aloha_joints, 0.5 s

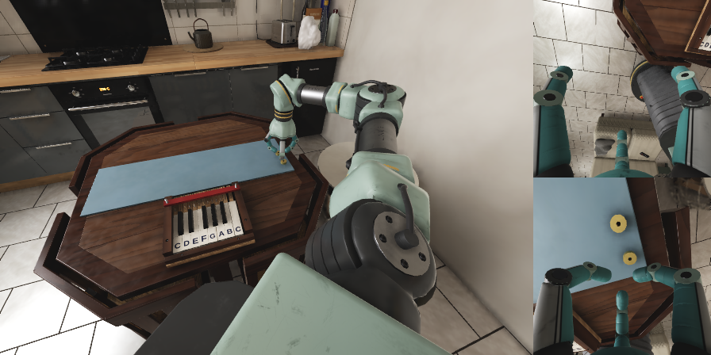R joints 111 83 -119 78 -116 99 -39, 384 -635 814, 0 1 -100, -100 -5 0, 34, tips 0 -25 132, 21 13 132, -22 13 132. L joints 122 24 -100 77 -106 124 -80, 523 136 1081, 0 0 -100, 0 -100 0, 142, tips 0 82 147, 71 -41 147, -71 -41 147. Torso joints 252. Base. Head -56 43. Camera 71 -71 1293, 41 -61 -68, -83 -56 0
[2.130, 0.424, -1.738, 1.351, -1.850, 2.173, -1.403, 1.00, 0.000, 0.082, 0.147, 0.071, -0.041, 0.147, -0.071, -0.041, 0.147, 1.942, 1.454, -2.084, 1.368, -2.024, 1.726, -0.681, 0.24, 0.000, -0.025, 0.132, 0.021, 0.013, 0.132, -0.022, 0.013, 0.132, 0.252, 0.000, 0.000, 0.000, -0.978, 0.749]

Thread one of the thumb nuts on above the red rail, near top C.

[2.130, 0.424, -1.738, 1.352, -1.850, 2.173, -1.403, 1.00, 0.000, 0.082, 0.147, 0.071, -0.041, 0.147, -0.071, -0.041, 0.147, 1.881, 1.453, -2.089, 1.316, -1.974, 1.639, -0.732, 0.24, 0.000, -0.025, 0.132, 0.022, 0.013, 0.133, -0.022, 0.013, 0.133, 0.252, 0.000, 0.000, 0.000, -0.977, 0.749]
